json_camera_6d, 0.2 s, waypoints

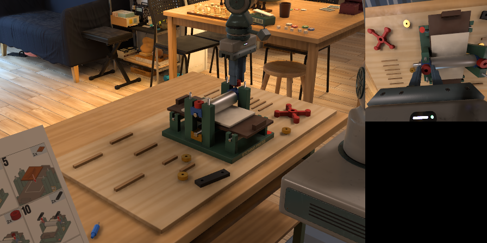R 153 -120 1316, 1 91 42, -67 32 -67, 24. Base. Camera 615, -2 -91 -42
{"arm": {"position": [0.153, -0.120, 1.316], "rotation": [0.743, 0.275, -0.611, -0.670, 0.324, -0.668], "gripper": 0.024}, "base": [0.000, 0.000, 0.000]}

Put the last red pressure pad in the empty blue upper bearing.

{"arm": {"position": [0.154, -0.115, 1.318], "rotation": [0.743, 0.275, -0.610, -0.669, 0.325, -0.668], "gripper": 0.000}, "base": [0.000, 0.000, 0.000]}
